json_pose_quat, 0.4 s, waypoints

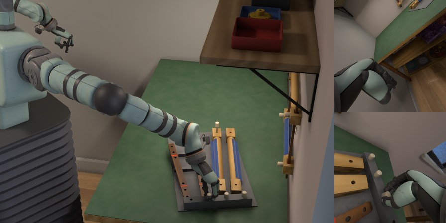R 295 -717 51, 0 0 -100, -9 -100 0, 11, tips 13 28 105, 20 50 105, 6 51 105. L 392 289 158, 0 0 -100, -83 56 0, 0, tips 18 -37 68, 15 -39 104, 5 -37 63. Base. Camera -552 -1535 1084, 54 65 -53, 76 -64 -1
{"right": {"position": [0.295, -0.717, 0.051], "rotation": [0.001, 0.999, -0.043, 0.002], "gripper": 0.011, "thumb": [0.013, 0.028, 0.105], "index": [0.020, 0.050, 0.105], "middle": [0.006, 0.051, 0.105]}, "left": {"position": [0.392, 0.289, 0.158], "rotation": [0.000, 0.468, -0.884, 0.002], "gripper": 0.000, "thumb": [0.018, -0.037, 0.068], "index": [0.015, -0.039, 0.104], "middle": [0.005, -0.037, 0.063]}, "base": [0.000, 0.000, 0.000]}

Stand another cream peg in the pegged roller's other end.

{"right": {"position": [0.295, -0.717, 0.060], "gripper": 0.000, "thumb": [0.014, 0.040, 0.100], "index": [0.019, 0.045, 0.103], "middle": [0.005, 0.046, 0.102]}, "left": {"thumb": [0.018, -0.038, 0.068], "index": [0.014, -0.041, 0.105], "middle": [0.005, -0.036, 0.063]}}
